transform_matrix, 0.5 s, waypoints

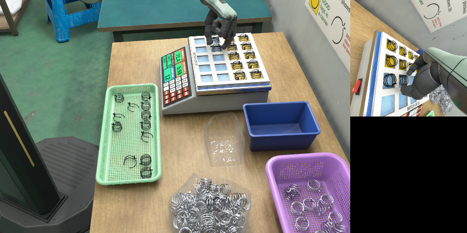R 392 -624 145, -37 4 -93, -9 -100 -1, 19, tips 19 30 148, 20 84 150, 8 52 82, -13 50 73. Base. Camera -580 -956 822, 62 33 -71, 43 -90 -4
matrix: 0.923 -0.089 -0.375 0.392 -0.080 -0.996 0.039 -0.624 -0.377 -0.006 -0.926 0.145; gripper: 0.019; thumb: 0.019 0.030 0.148; index: 0.020 0.084 0.150; middle: 0.008 0.052 0.082; ring: -0.013 0.050 0.073
base: 0.000 0.000 0.000

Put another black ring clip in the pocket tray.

matrix: 0.926 -0.089 -0.367 0.383 -0.081 -0.996 0.037 -0.623 -0.369 -0.005 -0.929 0.164; gripper: 0.020; thumb: 0.019 0.029 0.148; index: 0.020 0.085 0.150; middle: 0.008 0.052 0.089; ring: -0.013 0.049 0.079
